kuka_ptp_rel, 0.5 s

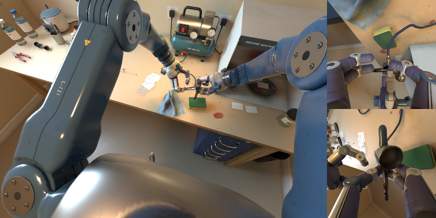R joints 127 -12 89 75 -48 50, 610 2 141, 13 66 -74, -10 -73 -67, 0, tips 0 -4 142, 12 13 147, -12 14 148. L joints 121 -2 76 48 -61 138, 598 59 133, -12 -64 -76, 97 -22 3, 27, tips 0 23 129, 12 -22 130, -12 -22 130. Torso joints 690. Camera 142 23 676, 48 16 -86, 32 -95 0

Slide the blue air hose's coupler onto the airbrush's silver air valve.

R: PTP_REL {A1 0.06, A2 -0.12, A3 0.06, A4 0.09, A5 0.02, A6 0.00}
R: GRIP(0.0)
L: PTP_REL {A1 6.47, A2 -1.95, A3 9.23, A4 -4.70, A5 4.31, A6 -33.03}
L: GRIP(26.3)
L: SET_middle({middle_x 0.0, middle_y 1.1, middle_z -0.1})
